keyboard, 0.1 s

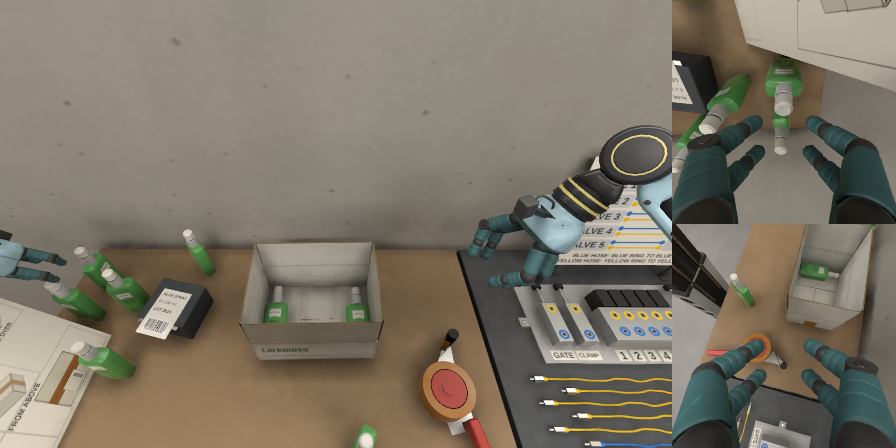R 250 408 269, -48 87 -13, -26 0 97, 40, tips 19 -28 131, 19 28 131, -19 28 131, -19 -28 131. L -631 556 357, 4 94 34, -99 0 11, 44, tips 18 30 131, 19 -30 131, -19 -29 131, -19 30 131. Base. Head 0 49. Camera 757, 0 75 66, 100 0 0

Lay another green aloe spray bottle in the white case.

R> x1 L> f9
